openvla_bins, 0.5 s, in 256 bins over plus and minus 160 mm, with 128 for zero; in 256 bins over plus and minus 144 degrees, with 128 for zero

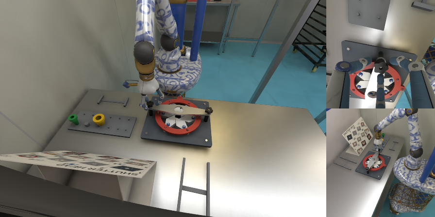R -62 -24 706, 2 68 73, 46 -66 60, 48, tips 0 -32 146, 27 16 146, -28 16 146. Base. Camera 620, -1 -68 -73

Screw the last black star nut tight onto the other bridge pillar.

128 128 128 128 128 128 55 128 136 128 121 123 128 136 125 128 128 128 128
